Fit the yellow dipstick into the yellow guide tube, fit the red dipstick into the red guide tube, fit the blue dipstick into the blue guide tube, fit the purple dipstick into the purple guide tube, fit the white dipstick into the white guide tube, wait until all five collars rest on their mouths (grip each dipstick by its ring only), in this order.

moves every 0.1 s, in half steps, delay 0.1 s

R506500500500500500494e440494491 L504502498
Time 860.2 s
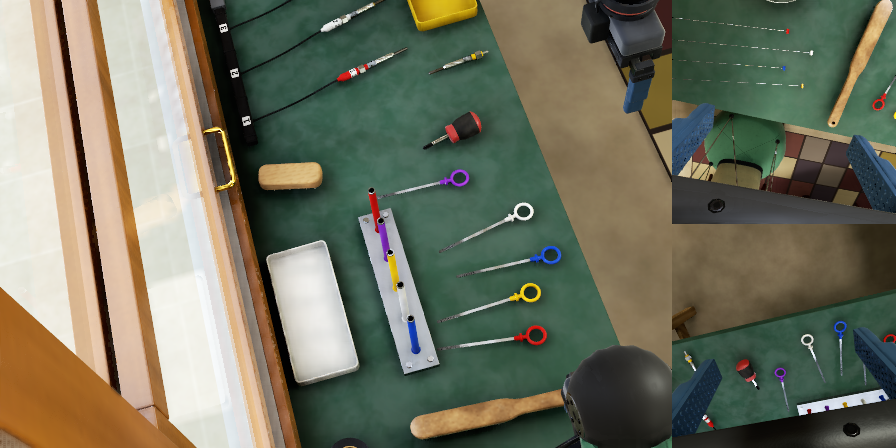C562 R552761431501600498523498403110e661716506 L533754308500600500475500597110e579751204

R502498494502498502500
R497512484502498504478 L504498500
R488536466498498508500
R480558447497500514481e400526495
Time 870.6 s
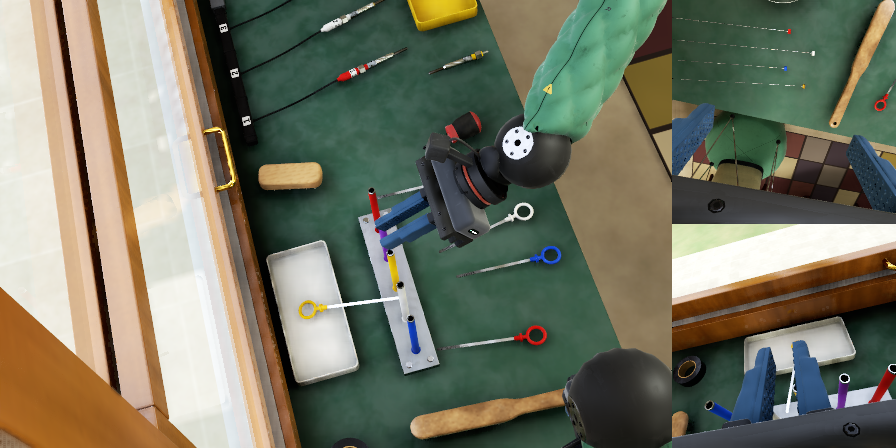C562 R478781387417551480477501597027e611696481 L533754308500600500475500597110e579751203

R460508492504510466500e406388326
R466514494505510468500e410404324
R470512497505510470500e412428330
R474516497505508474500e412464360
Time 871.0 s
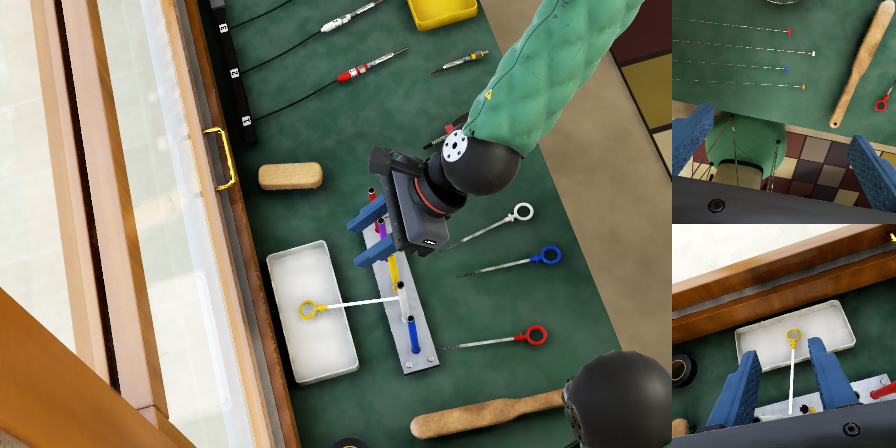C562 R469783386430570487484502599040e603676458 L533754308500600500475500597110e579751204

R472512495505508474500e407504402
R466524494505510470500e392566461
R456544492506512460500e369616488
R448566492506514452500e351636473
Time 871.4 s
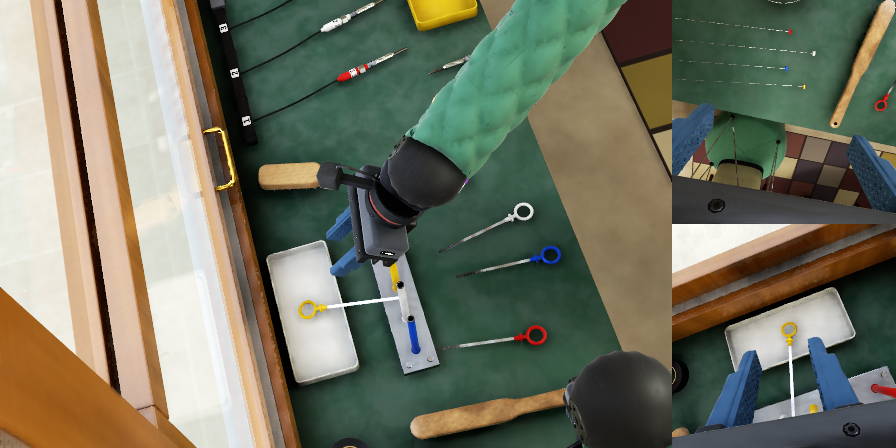C562 R462787384445583493490502600040e594671443 L533754307500600500475500597110e579751204

R449580488504514452500e349628439
R457586488502510462500e361622428 L504500498
R470586491503506478500e384626451
R482572497e409622476 L506498500
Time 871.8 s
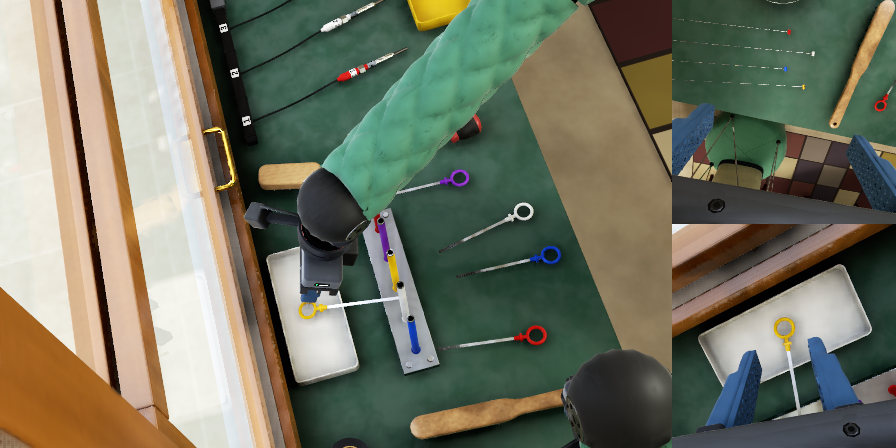C562 R452802383471596499499501600040e574689440 L533754308500600500475500597110e579751204

R492554502e429604485
R496530502e443576477
R500512500e448556466
R502502498500500500500
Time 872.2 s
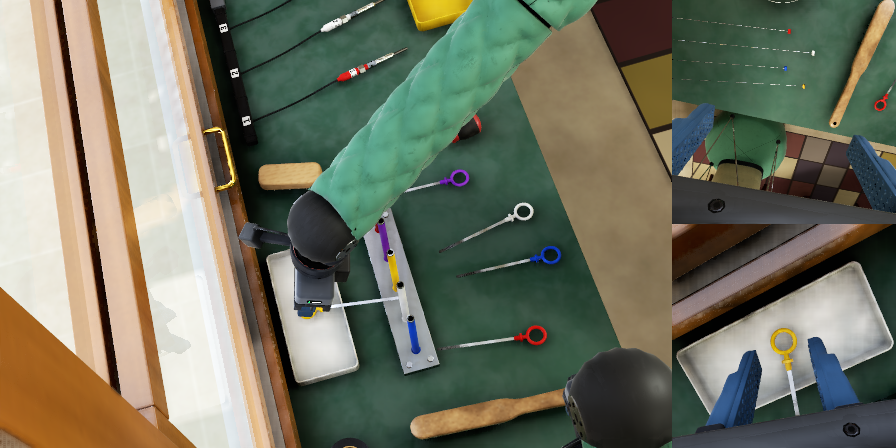C562 R449814382474597500499500600040e568702443 L533754308500600500475500597110e579751204

L502500500
hold
R502498502
R500502502
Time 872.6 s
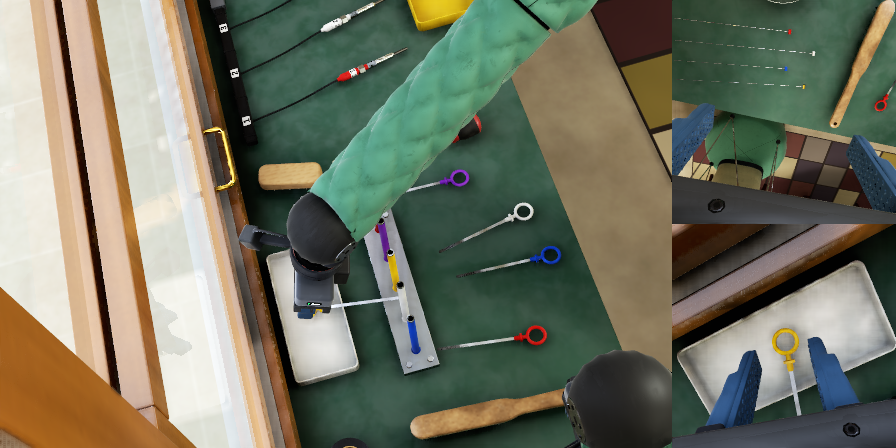C562 R449815382474597499499501600040e567703443 L533754308500600500475500597110e579751204

R500512500
R496524500
R494534500502502500500
R494538500
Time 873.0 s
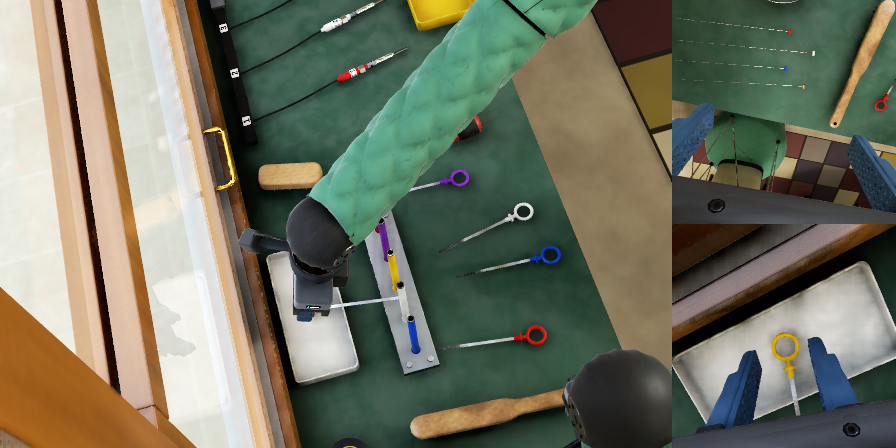C562 R448818382474597499500501600040e566704442 L533754308500600500475500597110e579751204

R496536500
R500524500500502502500
R502514500500502502460
hold
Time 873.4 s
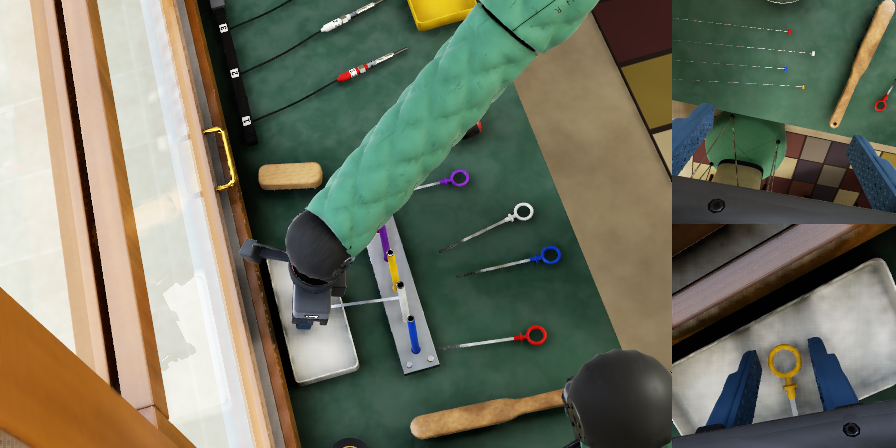C562 R447825382474597500501500600040e563708440 L533754308500600500475500597110e579751204

hold
hold
R502496502
R502486502
R502472500
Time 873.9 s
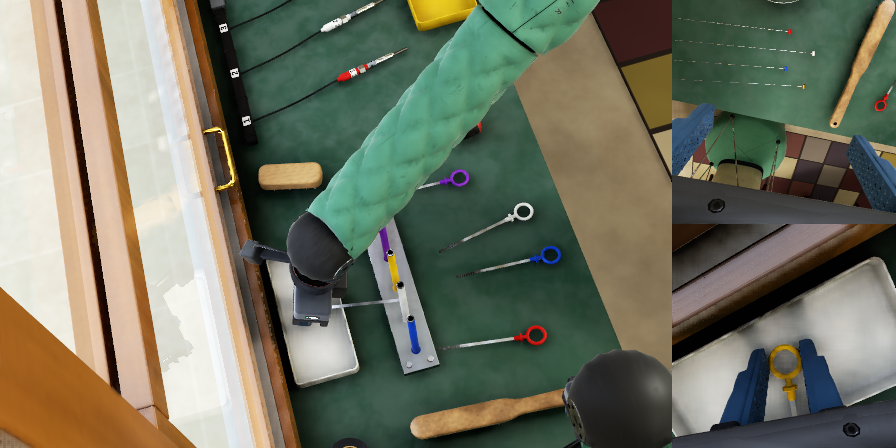C562 R447825382474597500501500600026e563708440 L533754308500600500475500597110e579751204

R506452500
R510434500e479510469
R518414501e487496473
R526400501e493488478
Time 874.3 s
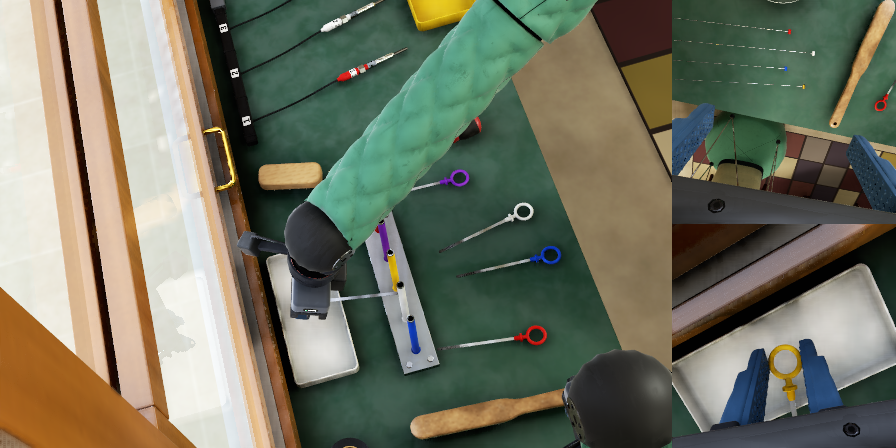C562 R447817382474597500501500600026e566704442 L533754308500600500475500597110e579751204

R540396500502502500500e500492492
R554402500502508502500e504502508
R572414501502516506500e510492506
R584426502504524508500e516480501
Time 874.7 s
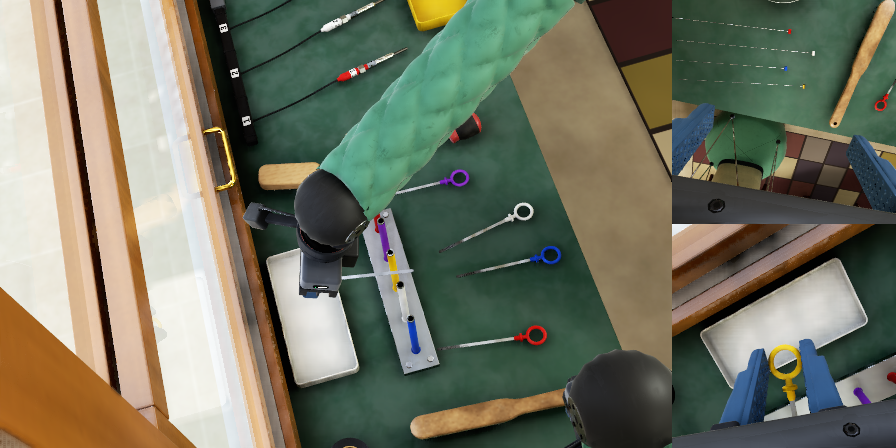C562 R455797381473596501503500600026e575696448 L533754308500600500475500597110e579751204

R596444502507530512500e512486503
R604464503507536514500e510484498
R608484505507540514500e504484490
R610498505507542514500e494500492
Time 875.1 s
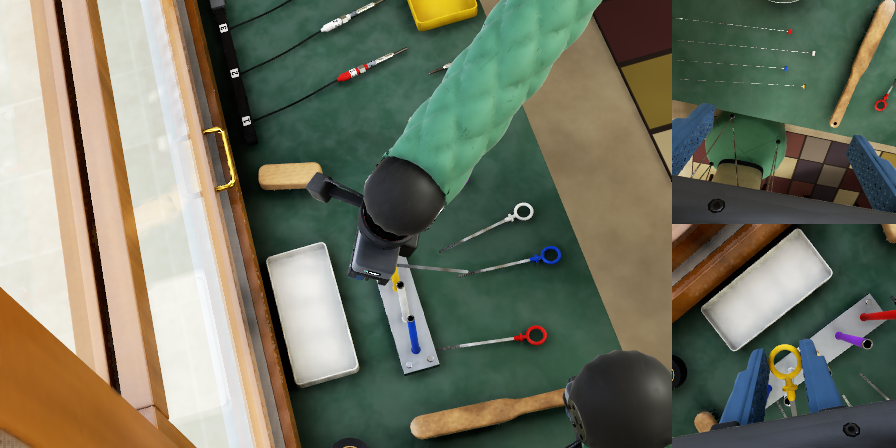C562 R473785382466594510523498597026e588689457 L533754308500600500475500597110e579751204

R610514505507542514500e485504489
R608528507507538514500
R604540507507534512500
R600552505506532510500
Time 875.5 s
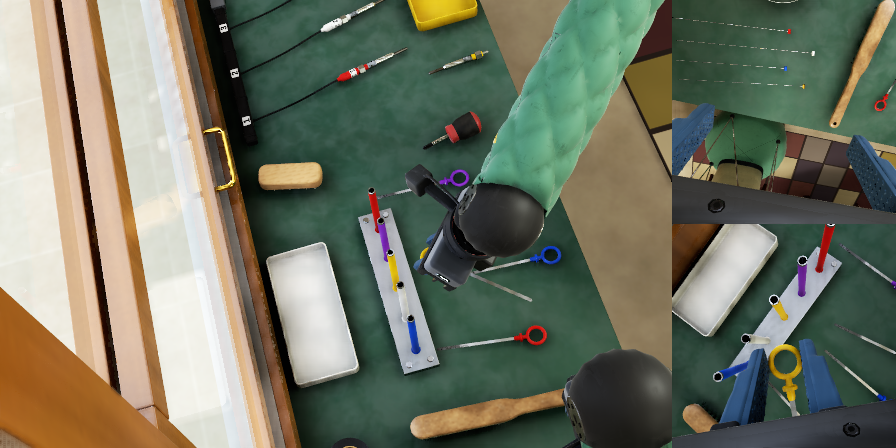C562 R492786383461590522546499589026e595686462 L533754308500600500475500597110e579751204

R594564506504528508500
R584574504504520506500
R572582505502512504500e436528463
R560586503e430538465
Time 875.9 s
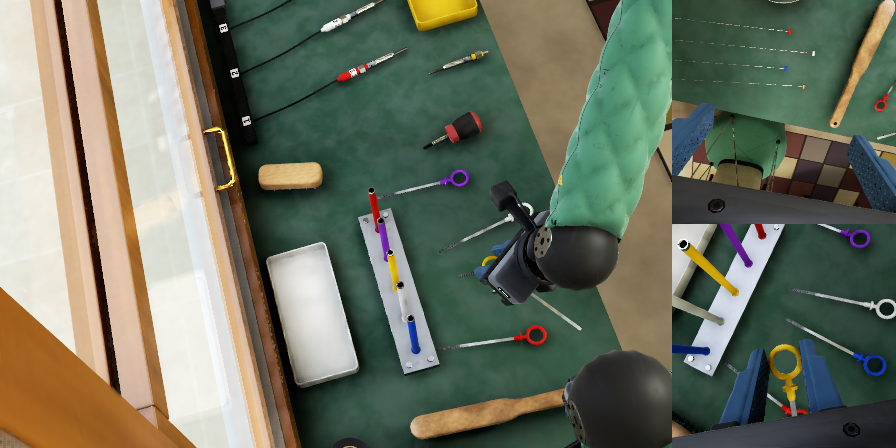C562 R512797384460586533564500577026e595684460 L533754308500600500475500597110e579751204

R540582504e429560479
R522564501e432574493
R512546501e442562491
R506528502e453534476
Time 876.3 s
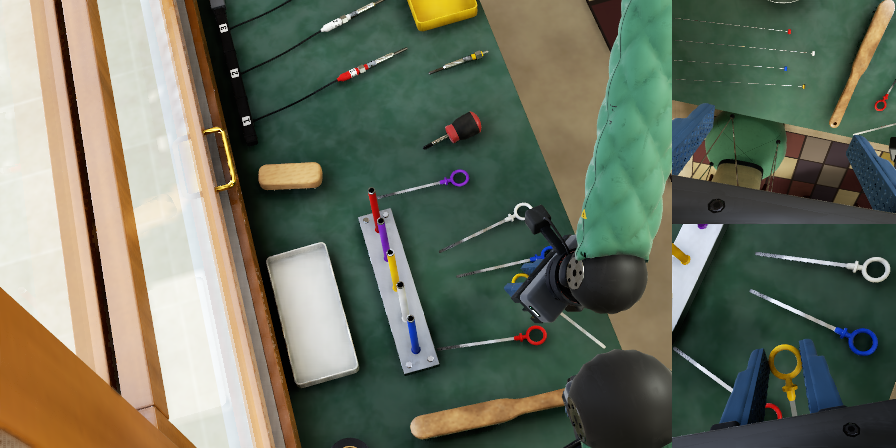C562 R522815384461585535566500575026e588694461 L533754308500600500475500597110e579751204

R504512500e460514468
hold
hold
hold
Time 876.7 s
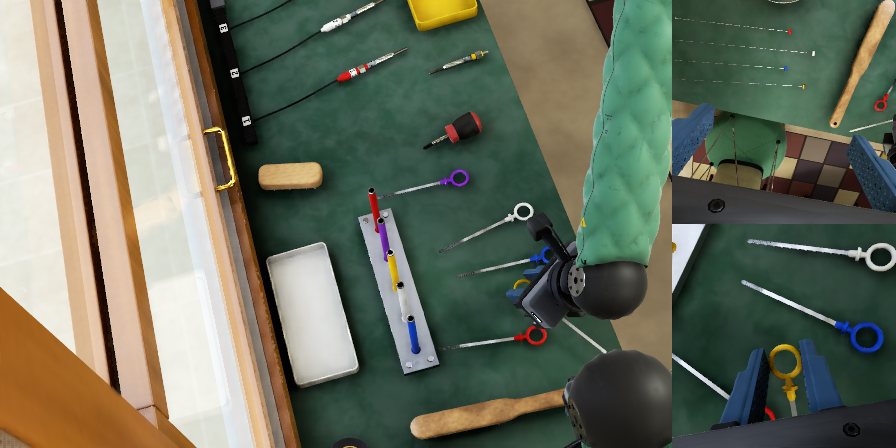C562 R522819384461585535566500575026e586697462 L533754308500600500475500597110e579751204

hold
R504502500
R504506500
R502512500498500502500
R502518500496498502500
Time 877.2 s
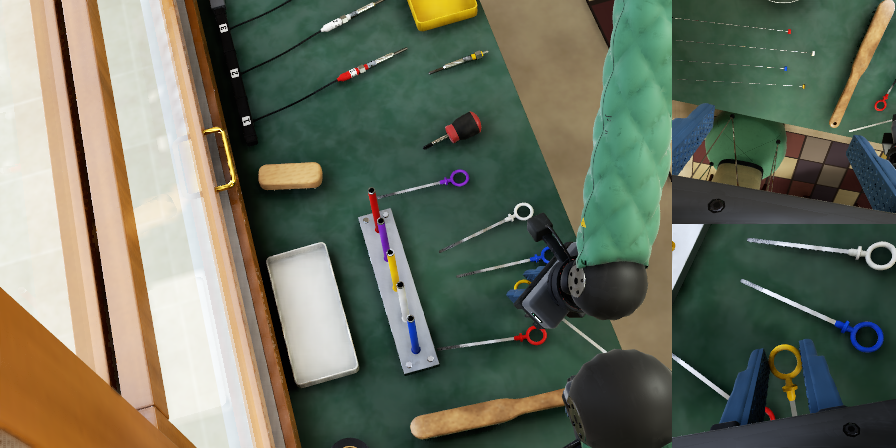C562 R523820384461585535566500575026e586697462 L533754308500600500475500597110e579751204

R504524500496498502500
R504524500496498502500
R504516500496498502500
R502508500
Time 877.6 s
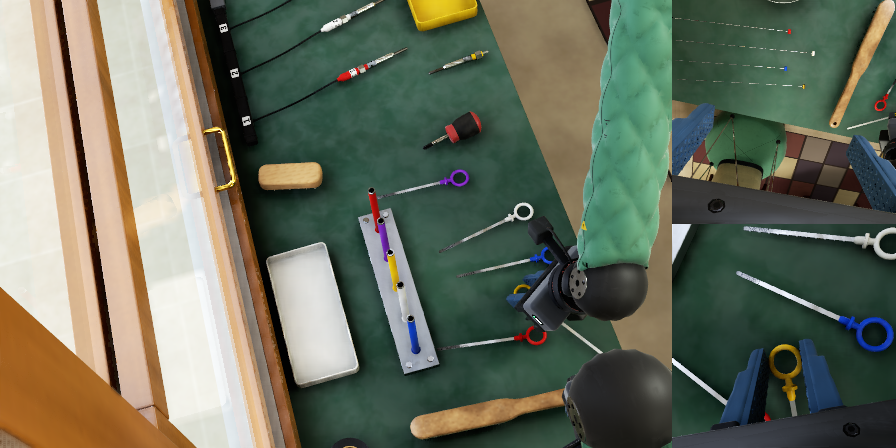C562 R522824384459585532566503575026e585700463 L533754308500600500475500597110e579751204

hold
R502502500500498500514
hold
hold
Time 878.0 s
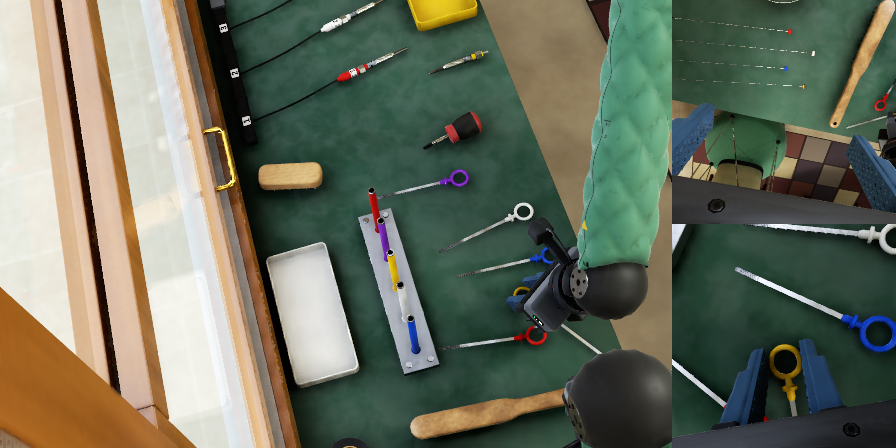C562 R522825384458586530565505576026e585701464 L533754308500600500475500597110e579751204

hold
R504498500
R504492500498500498500
R502482500494500492500
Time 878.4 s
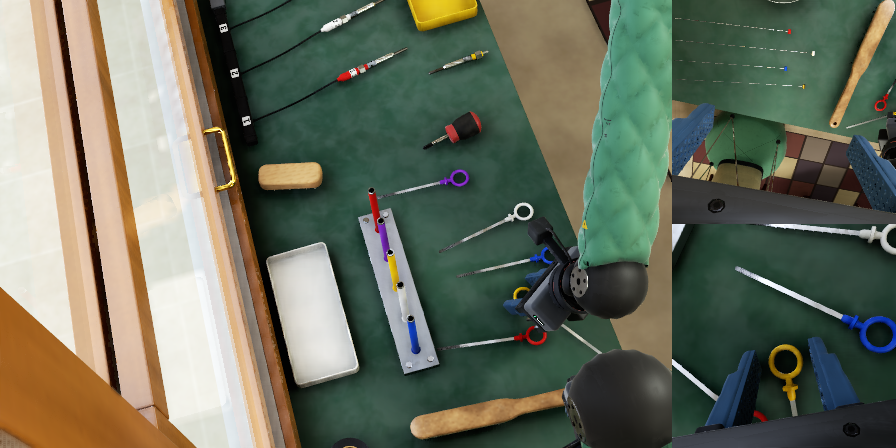C562 R522825384458586530564505576040e585701464 L533754308500600500475500597110e579751204

R502476502483502479500
R502476504472502463500e511530532
R500474504458500448500e514554545
R500474504449500438500e504572544
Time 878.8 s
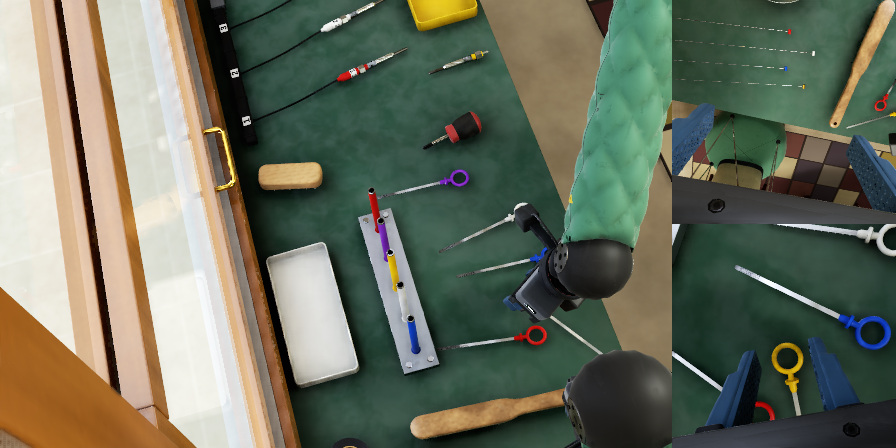C562 R523821384471593520565504576040e591704472 L533754308500600500475500597110e579751204

R496474504445500432500e485580531
R496480506445500432500
R494482506449500438500
R496488506458500450500
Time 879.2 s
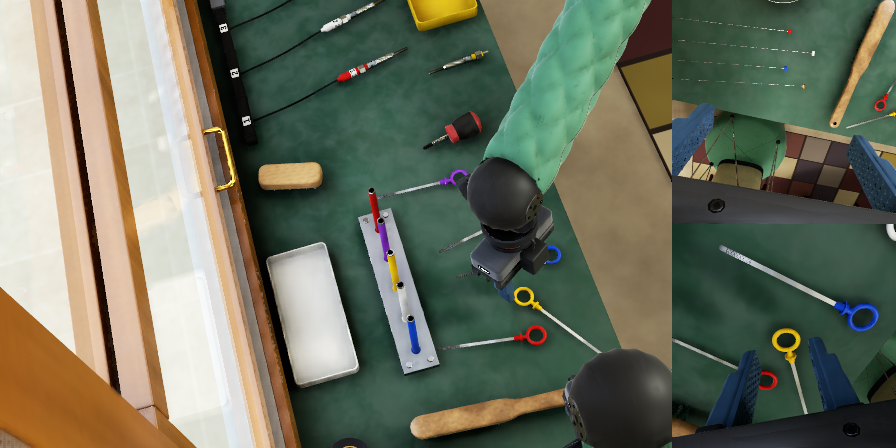C562 R522817385510599489566502575040e597720485 L533754308500600500475500597110e579751204

R498492506470500463500
R500496506481500477500
R502498504491500488500
R504500502
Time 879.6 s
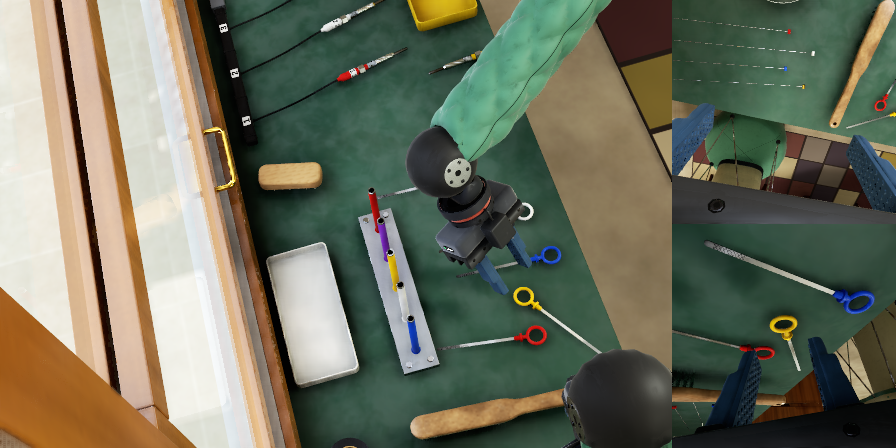C562 R520815386541583463567501575040e595729486 L533754308500600500475500597110e579751204

hold
hold
hold
hold
R506504500
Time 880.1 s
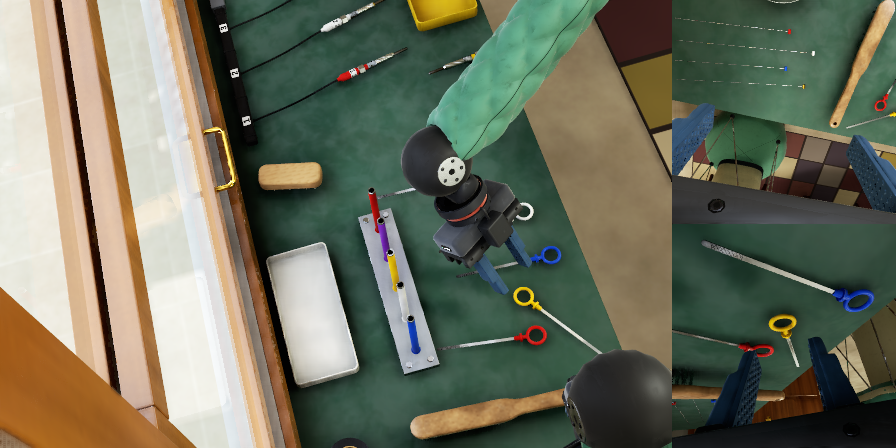C562 R520815386543582462567500575040e595729486 L533754308500600500475500597110e579751204

R510510498
R516522491
R519532487
R521538487
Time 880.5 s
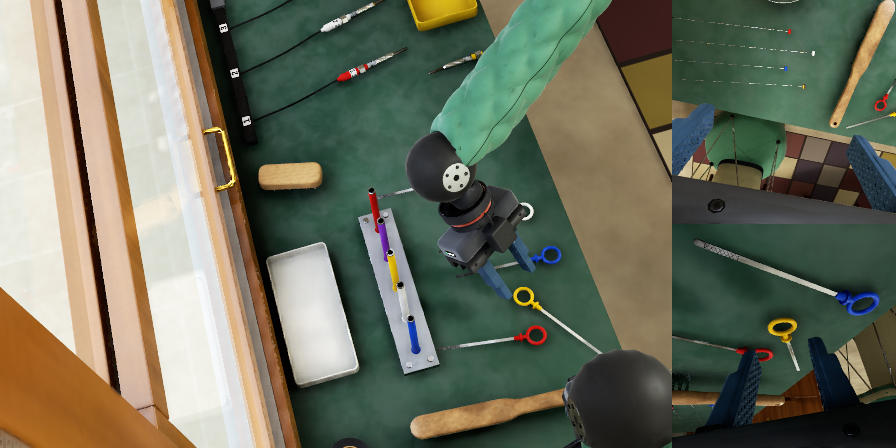C562 R522818384543582462566500575040e594729486 L533754308500600500475500597110e579751204

R520536489
R516530493
R508518498500502500460
R504508500
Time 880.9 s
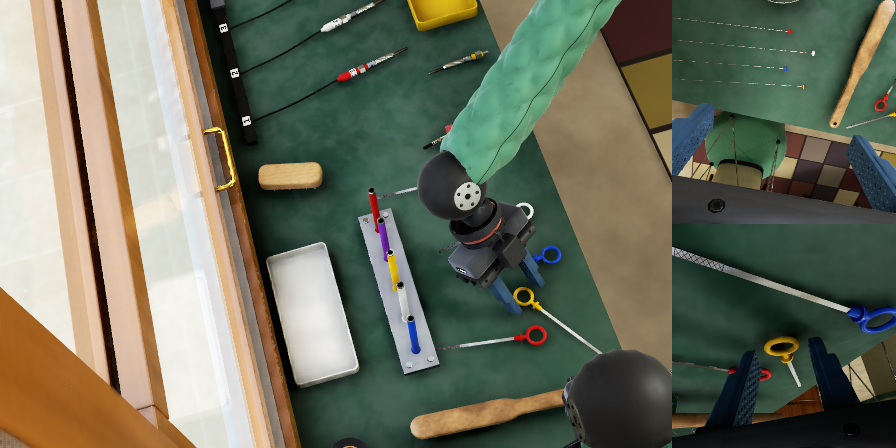C562 R525825382543582462567500575040e593731485 L533754308500600500475500597110e579751204

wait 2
R502498502
R502486502
R502470502502498502500
R500442502502490508500
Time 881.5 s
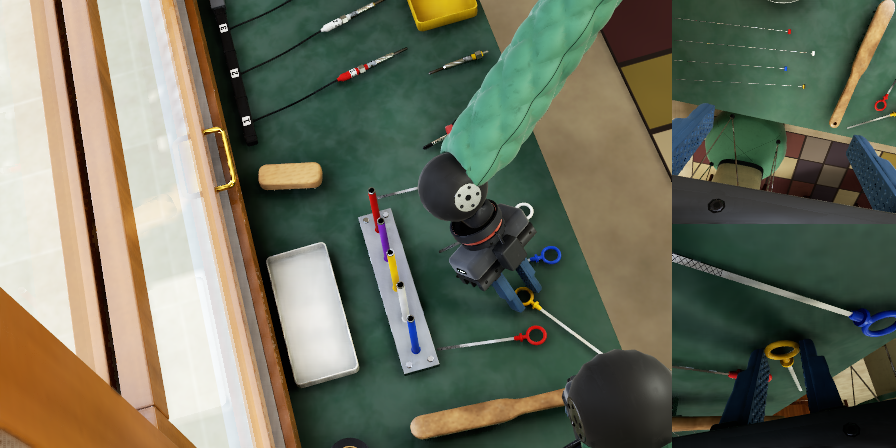C562 R525825382543582461567500574027e593731485 L533754308500600500475500597110e579751204

R496418504505480518500
R486396507507466532500
R478386511508456544500
R466380512506452552500
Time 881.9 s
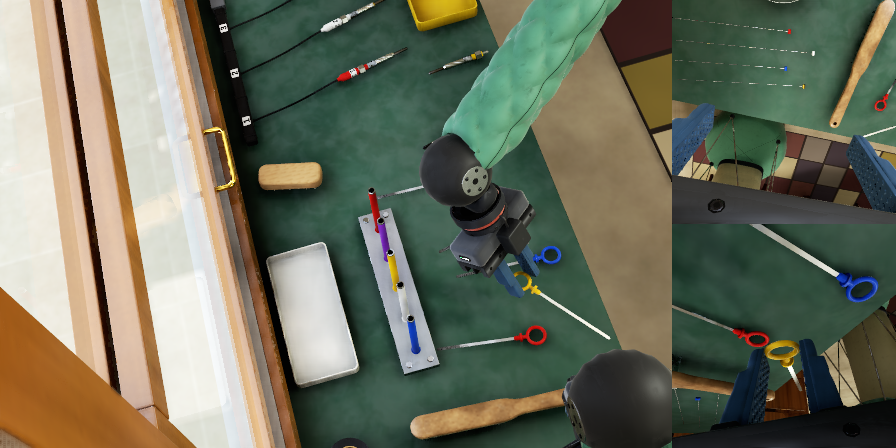C562 R523810383536588469556506582027e596726486 L533754308500600500475500597110e579751203

R461384514506452554500
R449384514505454558500
R441386517503456560500
R433390515501462562500
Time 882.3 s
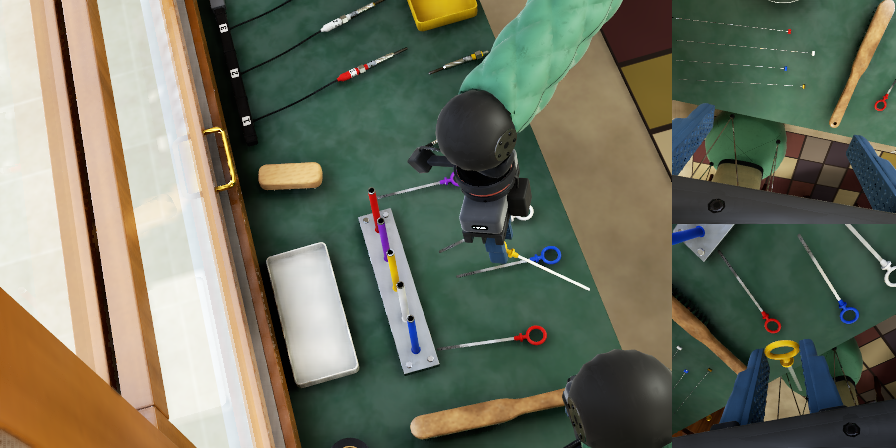C562 R514786385509598481520517596027e603720488 L533754308500600500475500597110e579751204

R423396516501466568500
R413408514501474574500
R406420510502480582500
R408446506506488584500e480508491
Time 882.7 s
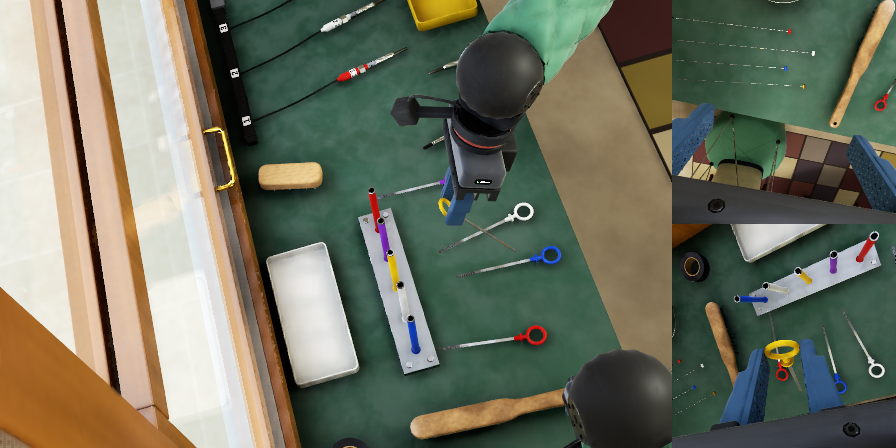C562 R498765388468592479488518598027e609721492 L533754308500600500475500597110e579751204

R422476502507494576500e469508485
R448498496509498556500e463500480
R472508493506498536500e459490474
R490508494503500518500e459482472
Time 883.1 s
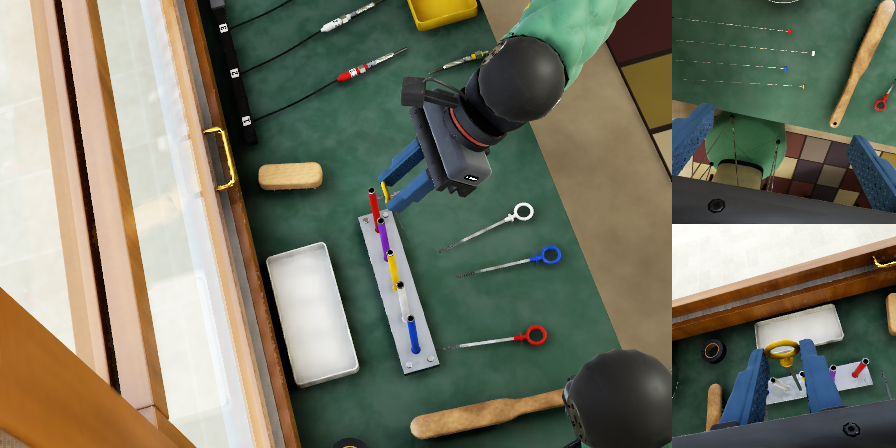C562 R482757389431569480476505597027e611727496 L533754308500600500475500597110e579751204

Re461476472
hold
hold
hold
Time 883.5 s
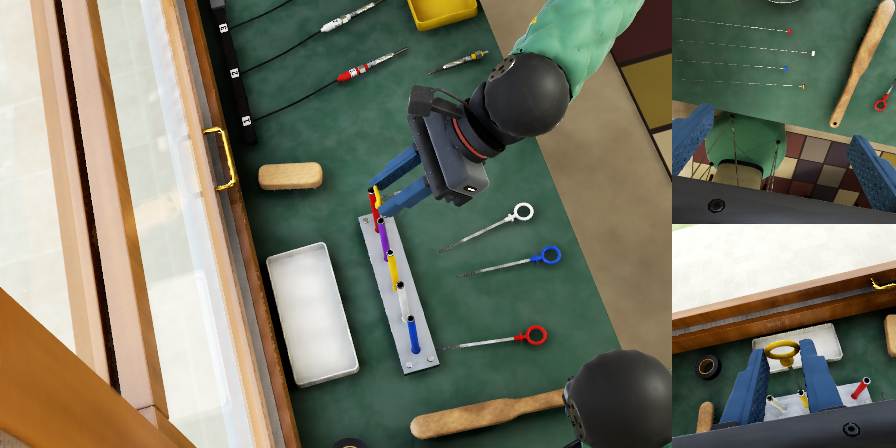C562 R480758389423561481476500597027e611728496 L533754308500600500475500597110e579751204

R504500500
R504502500
hold
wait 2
R504506500498500502500
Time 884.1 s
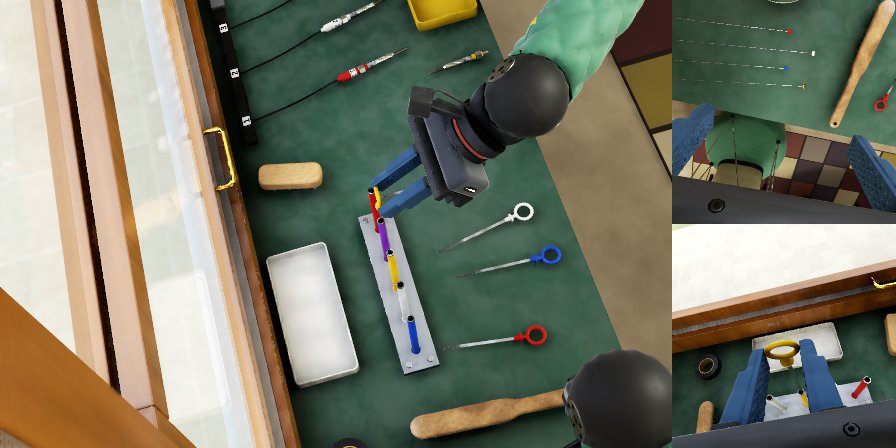C562 R480759389423561481476500597027e611728496 L533754308500600500475500597110e579751204

R506512500498500504500
R506516500
R504512500
R504512500
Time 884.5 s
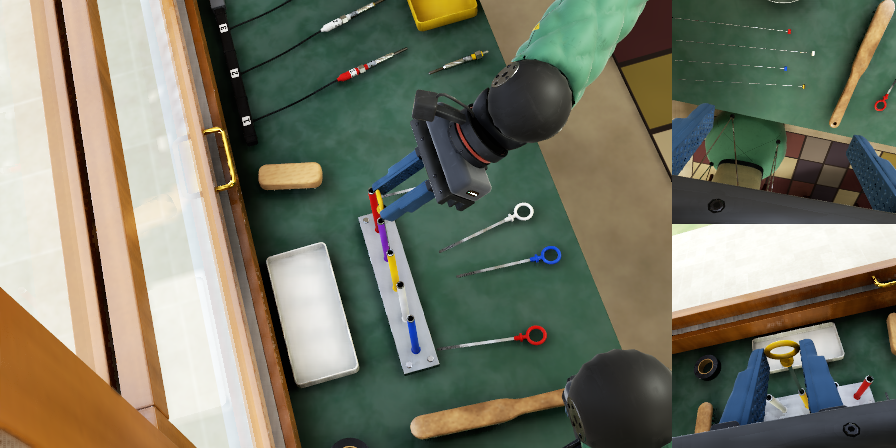C562 R480761389422560480476500597027e611730497 L533754308500600500475500597110e579751204

R504512500
hold
hold
hold
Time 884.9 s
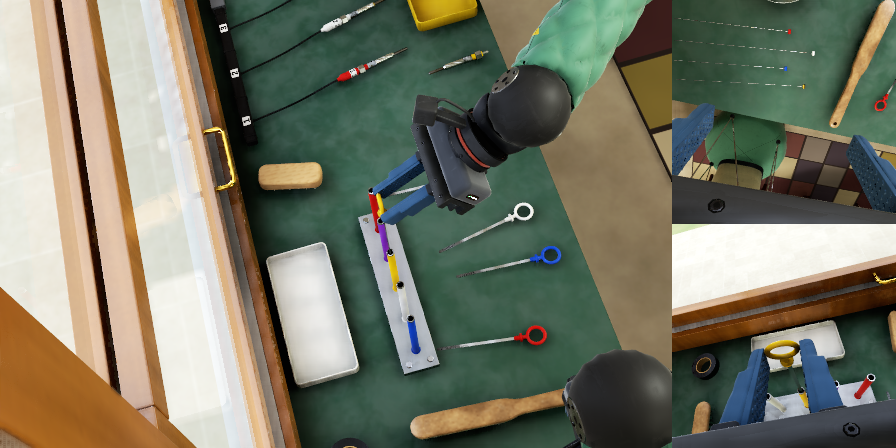C562 R480763388422560480476500597027e611731497 L533754308500600500475500597110e579751204

R504510500
R504524500
R504540500
R502550500
R504560500
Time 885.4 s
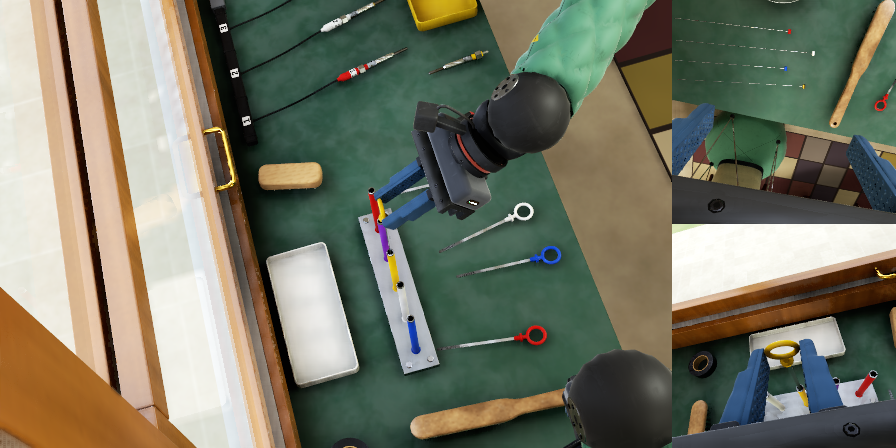C562 R480767388422560480476500597027e611732497 L533754308500600500475500597110e579751204

R504564500
R504566500e451492470
R504562500
R504554502
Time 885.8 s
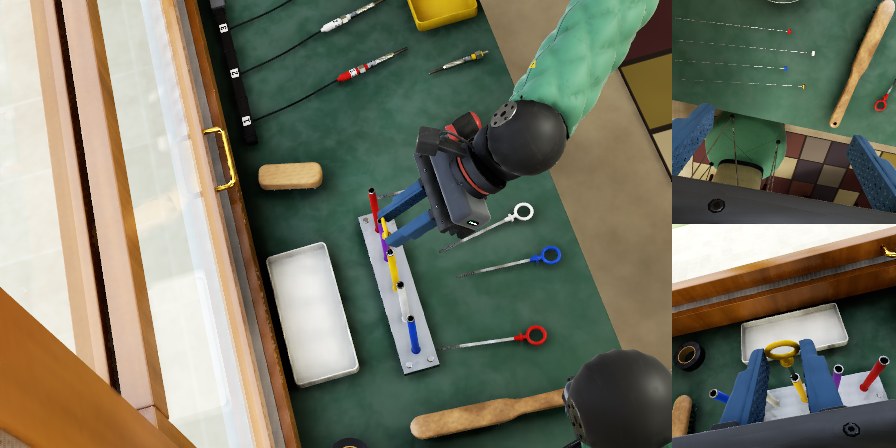C562 R480780388422560480476500597027e610735497 L533754308500600500475500597110e579751204

R504542502
R504528500
R504518500
R502508500
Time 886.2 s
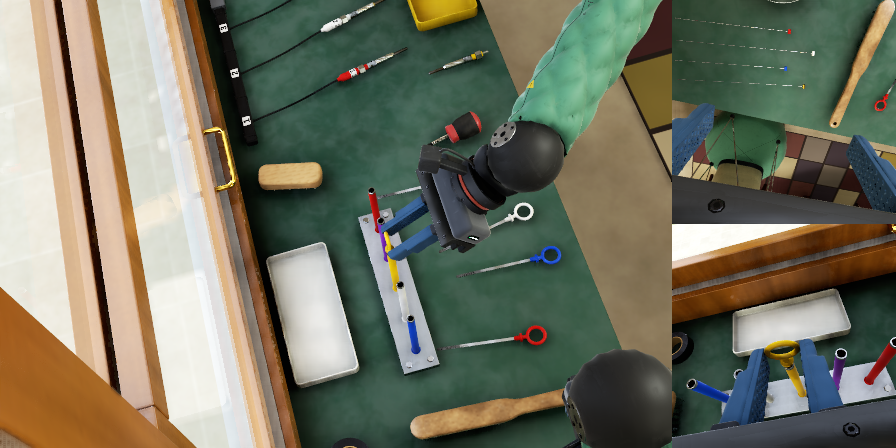C562 R480789388422560480475500597027e609737497 L533754308500600500475500597110e579751204

hold
hold
hold
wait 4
R502498500500500500515
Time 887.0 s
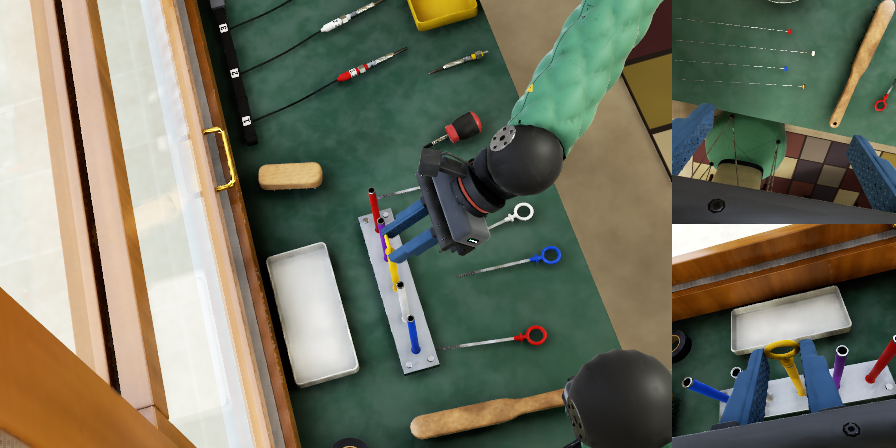C562 R480791388422560480476500597027e608737497 L533754308500600500475500597110e579751204

R502498500500500500508
hold
R504500502
hold
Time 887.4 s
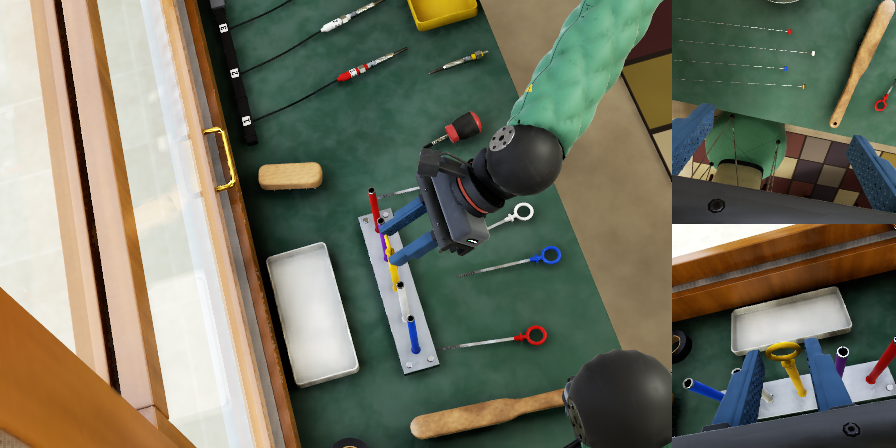C562 R480790388422560480476500597035e608737496 L533754308500600500475500597110e579751204

hold
R512498501
R524498503
R550500502494506494500
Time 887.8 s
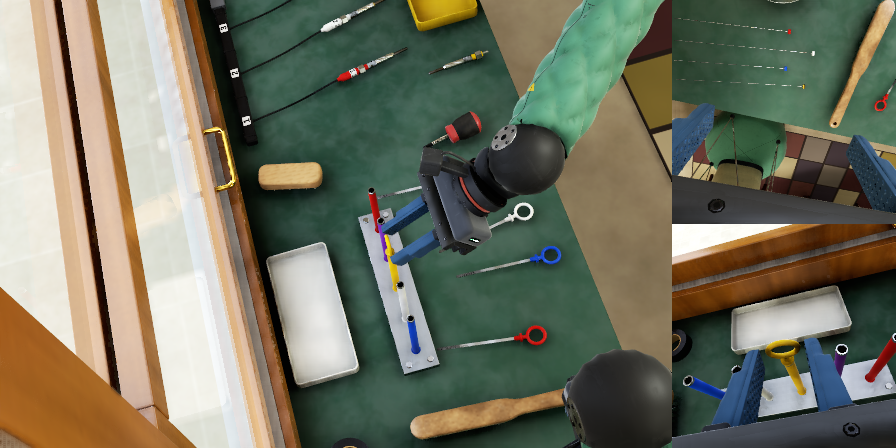C562 R480790388422560480476500597035e609737497 L533754308500600500475500597110e579751204

R580506496481518483500e490502496
R596512488465534470500
R595520480452554454500
R585524470448570448500
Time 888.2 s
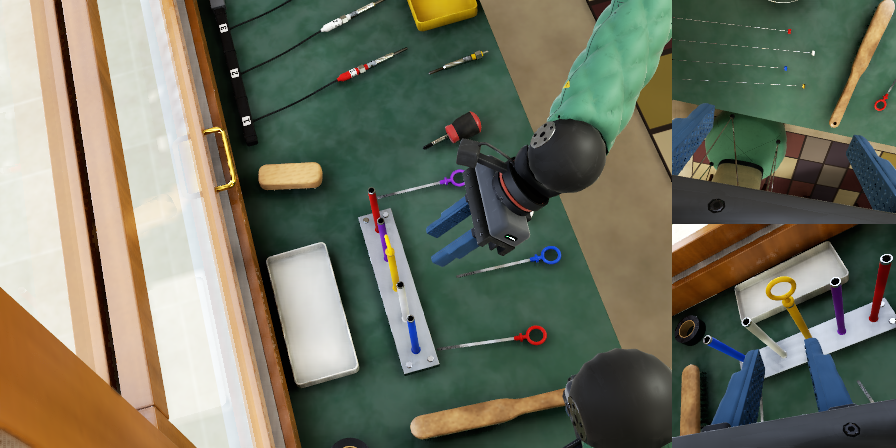C562 R494791388427566481488515598035e614743501 L533754308500600500475500597110e579751203

R578526464450580446500
R574530463454586452505e423436445
R570530465456592458500e423444445
R564532465460594466500e421452444
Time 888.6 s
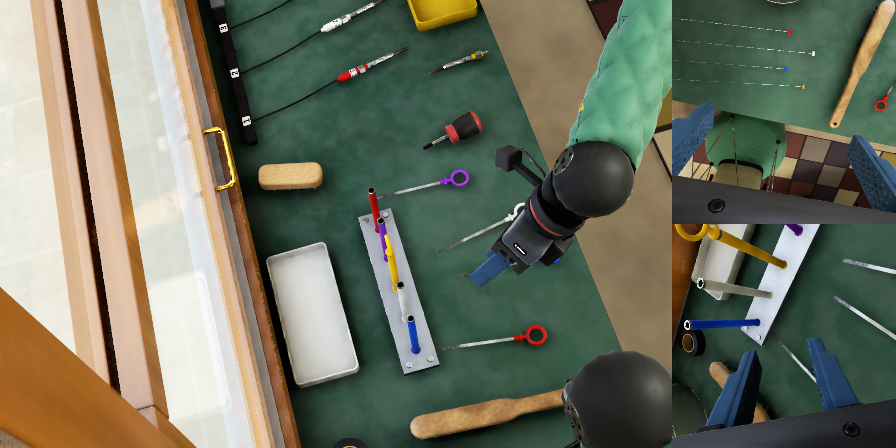C562 R512797380447584490555543571040e609737497 L533754308500600500475500597110e579751203

R557530467463594476500
R549530470463594484500
R543530472463592490500
R539530476462594494500e440486457
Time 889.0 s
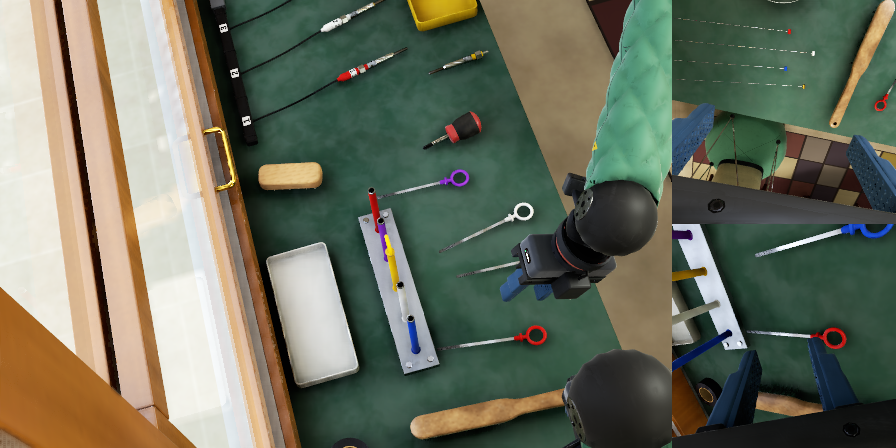C562 R522804374457590498590543507040e602732492 L533754308500600500475500597110e579751204

R533528480458594500500e448500464
R527526483454594504500e455508470
R523524487452590508500e463512476
R520524489450586510500e467520479
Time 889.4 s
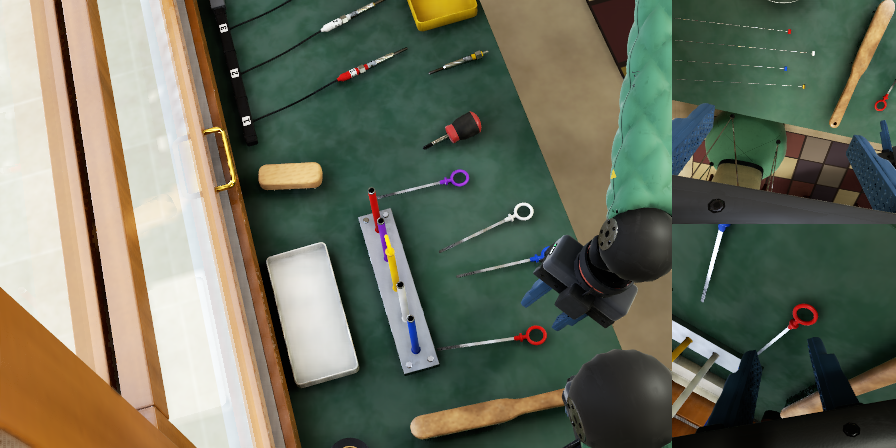C562 R528809370455589499571535439040e597733489 L533754308500600500475500597110e579751204

R516524493449584512500e473504481
R510520496449578514500e475472475
R506514498458560512500e475452471
R506510500468540509500e477454471
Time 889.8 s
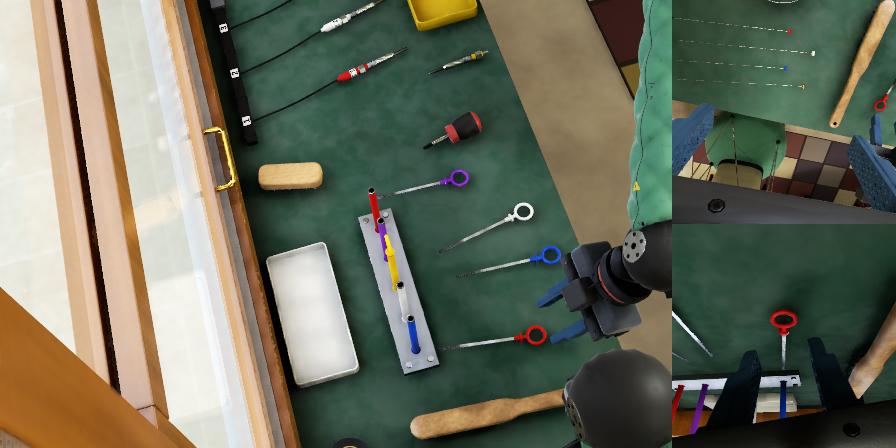C562 R530813369447585497528514405040e597735490 L533754308500600500475500597110e579751204

R504506502482522505500
hold
hold
R502500500500500500500
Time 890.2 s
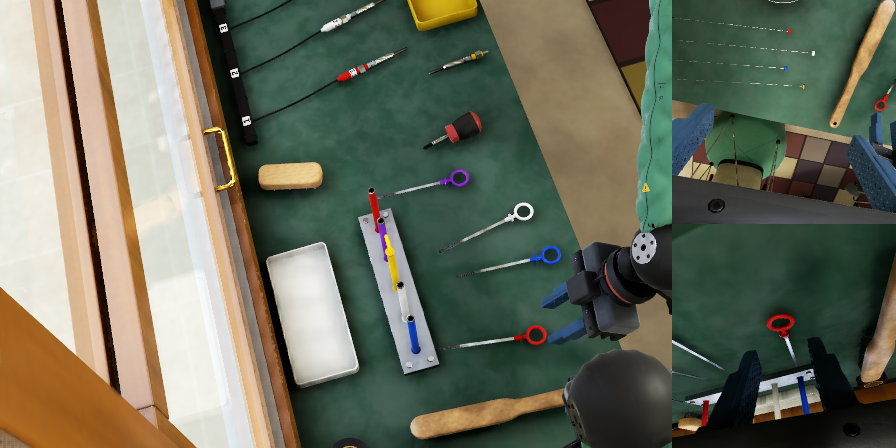C562 R531815369443582495509500400040e598732489 L533754308500600500475500597110e579751204

hold
R502504500
R500508498
R492518498
R484528497e450474458
R480538499e443464445
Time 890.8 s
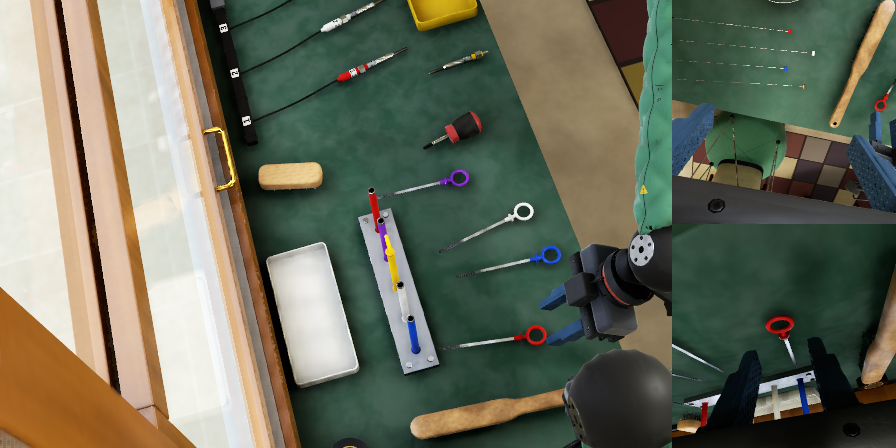C562 R530816369443582495509500400040e597732489 L533754308500600500475500597110e579751204

R480540499e443462445
R488532499e450478454
R494524500500500500460
R502512500
